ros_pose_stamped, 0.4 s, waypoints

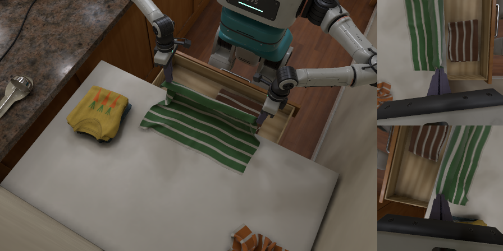R 445 -190 938, 14 11 -98, 97 17 16, 2. L 441 218 949, 14 -9 -99, -99 -9 -13, 2. Base. Camera 1093 274 2121, -38 -22 -90, -49 87 0
right_pose: {position: {x: 0.4447, y: -0.1902, z: 0.9377}, orientation: {x: 0.639, y: 0.764, z: 0.090, w: 0.018}}
right_gripper: {position: 0.0016}
left_pose: {position: {x: 0.4410, y: 0.2181, z: 0.9493}, orientation: {x: -0.735, y: 0.673, z: -0.082, w: 0.015}}
left_gripper: {position: 0.0021}
base: {forward: 0.0000, left: 0.0000, turn_left: 0.000}

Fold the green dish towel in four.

right_pose: {position: {x: 0.4725, y: -0.1924, z: 0.9127}, orientation: {x: 0.645, y: 0.755, z: 0.113, w: 0.023}}
right_gripper: {position: 0.0000}
left_pose: {position: {x: 0.4719, y: 0.2171, z: 0.9235}, orientation: {x: -0.736, y: 0.669, z: -0.094, w: 0.030}}
left_gripper: {position: 0.0000}
base: {forward: -0.0001, left: 0.0000, turn_left: 0.000}
